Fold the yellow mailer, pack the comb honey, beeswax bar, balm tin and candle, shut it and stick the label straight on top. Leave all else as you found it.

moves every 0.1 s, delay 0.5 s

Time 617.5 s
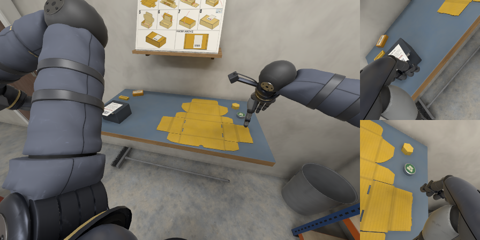C538 R570573352500600500553500585096t515488623i521606624m504606625r487607622l472604602e604532265 L395574339500600500447500415096t515512623i521394624m504394625r487393622l472396602e451500328 E532539

hold
R500498500 L500498500
R500493500e500493500 L500493500e500493500
R500487500e500486500 L500487500e500486500
R500481499e500481500 L500481499e500481500
R500477499e500479500 L500477499e501479500
R500474500e499477500 L500474500e501478499
R500477500e499478500 L500477500e501479499
R500480500e500480500 L500479500e500480500
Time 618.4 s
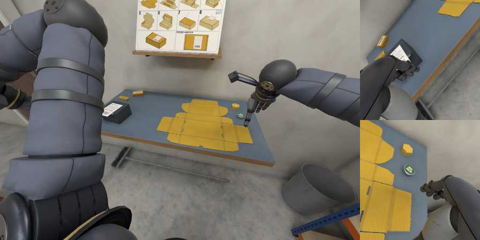C538 R570573352500600500553500585096t515488623i521606624m504606625r487607622l472604602e603531265 L395573339500600500447500415096t515512623i521394624m504394625r487393622l472396602e451500328 E532539

R500480500e500480500 L500480500e500480500
R500480499e500480500 L500480500e500480500
R500480499e500480500 L500480499e500480500
R501480500e500481500 L500480499e500480500
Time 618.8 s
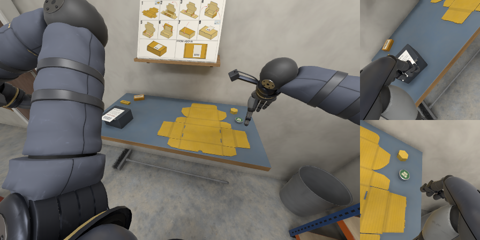C538 R570571352500600500553500585096t515488623i521606624m504606625r487607622l472604602e603531265 L395572339500600500447500415096t515512623i521394624m504394625r487393622l472396602e451500328 E532539

R501481500e500481500 L500481500e500481500
R500482500e500481500 L500482500e500481500
R500481500e500481500 L500482500e500481500
R500482500e500482500 L500482500e500481501
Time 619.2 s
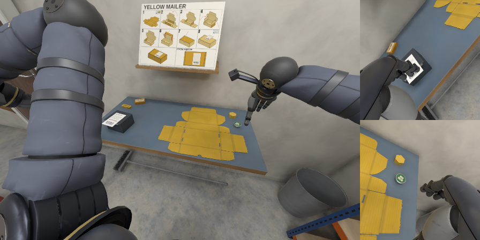C538 R570571352500600500553500585096t515488623i521606624m504606625r487607622l472604602e603532265 L395572339500600500447500415096t515512623i521394624m504394625r487393622l472396602e451501327 E532539

R500481500e500481500 L500481500e500481501
R500483500e501482500 L500483499e499481501
R500488499e501485500 L500488499e498483501
R500495499 L500494500
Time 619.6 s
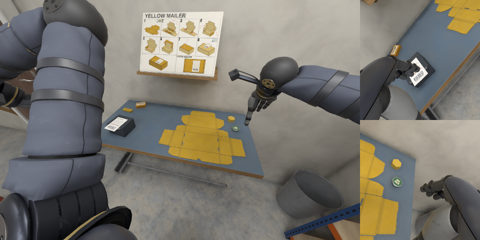C538 R570571352500600500553500585096t515488623i521606624m504606625r487607622l472604602e603532265 L395572339500600500447500415096t515512623i521394624m504394625r487393622l472396602e451501327 E532539

hold
hold
hold
hold
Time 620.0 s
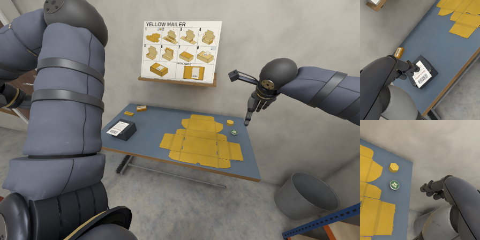C538 R570573352500600500553500585096t515488623i521606624m504606625r487607622l472604602e604532265 L395574339500600500447500415096t515512623i521394624m504394625r487393622l472396602e451501328 E532539

hold
R499500500500500501500
R497502499500500503500
R494505498499500506500
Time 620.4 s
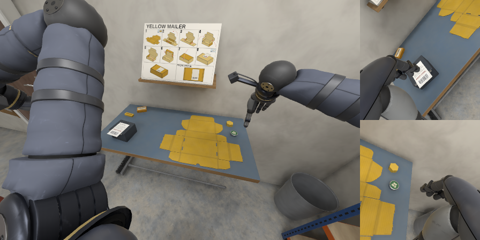C538 R570573352500600500553500585096t515488623i521606624m504606625r487607622l472604602e604532265 L395573339500600500447500415096t515512623i521394624m504394625r487393622l472396602e451500328 E532539

R491507496499500510500e504505499
R487509494499501513500e506506497
R483511492498501517500e508508495
R479511491497501521500e509512495
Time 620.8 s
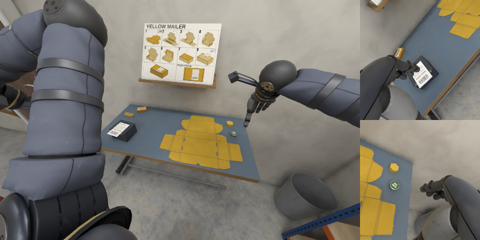C538 R569573352497600500553502585096t515488623i521606624m504606625r487607622l472604602e604532265 L395573339500600500447500415096t515512623i521394624m504394625r487393622l472396602e451500328 E532539

R477509489496502524500e511514493
R474507487496504527500e511515493
R472503486495505531500e513517490
R471498485493506534500e513519489
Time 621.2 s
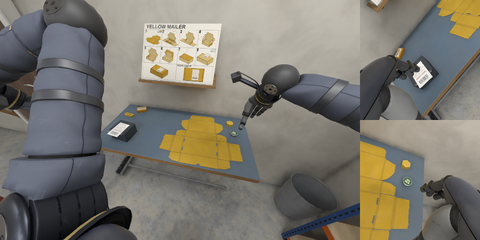C538 R562578349474597497552516584096t515488623i521606624m504606625r487607622l472604602e607535263 L395574339500600500447500415096t515512623i521394624m504394625r487393622l472396602e451500328 E532539

R473492484492508536500e513521488
R476486484490510538500e515524484
R480480485488511541500e515523483 Le499498500
R486474487487513543500e514522481
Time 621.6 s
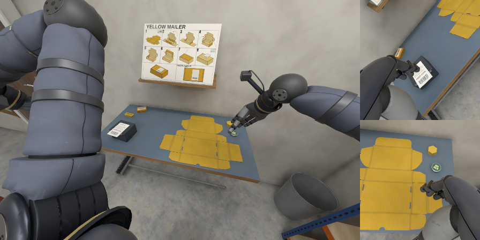C538 R550580344441580494546539580096t515488623i521606624m504606625r487607622l472604602e612542260 L395574339500600500447500415096t515512623i521394624m504394625r487393622l472396602e451500328 E532539

R494469489484514543500e514524478
R503465491482514544500e512525478
R513465494480515546500e512524475
R524468497477516546500e512524471
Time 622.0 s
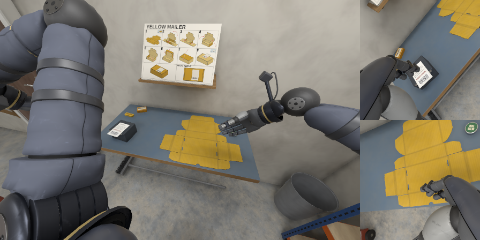C538 R537573338406534497524571566096t515488623i521606624m504606625r487607622l472604602e618552253 L395574339500600500447500415096t515512623i521394624m504394625r487393622l472396602e450500328 E532539

R534472500475516546500e510523471
R541478501474515546500e508523470
R547487502472515546500e507521469
R551497502471514546500e506519468
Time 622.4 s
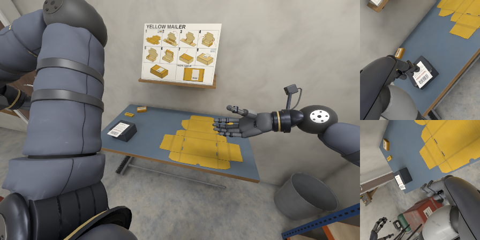C538 R540553335411462524474588540096t515488623i521606624m504606625r487607622l472604602e623561243 L395574339500600500447500415096t515512623i521394624m504394625r487393622l472396602e451500328 E532539

R553507501471513545500e504518468
R553517498470513544500e503515467 L500500500
R549526495469512543500
R544533491470511541500
